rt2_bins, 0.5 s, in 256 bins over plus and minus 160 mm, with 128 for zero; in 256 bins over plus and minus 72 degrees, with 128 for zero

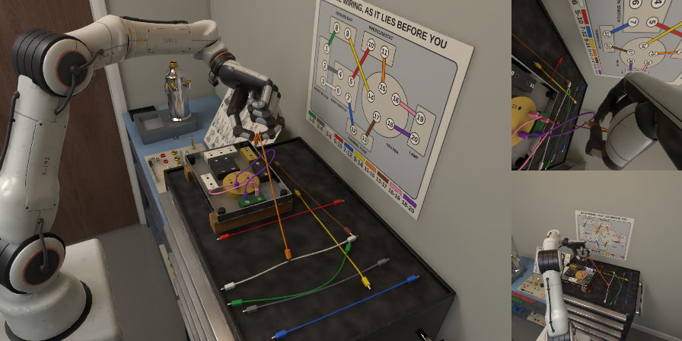R 582 89 211, -34 -72 -60, 90 -43 0, 0, tips 25 54 154, 26 80 156, 9 64 89, -14 61 80, -31 59 73. Base. Camera 238 -651 740, 34 72 -60, 91 -42 0

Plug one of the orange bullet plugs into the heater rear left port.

0 126 151 58 128 127 121 255 128 128 128 128 128 128 128 128 128 128 128 128 128 128 128 128 128 128
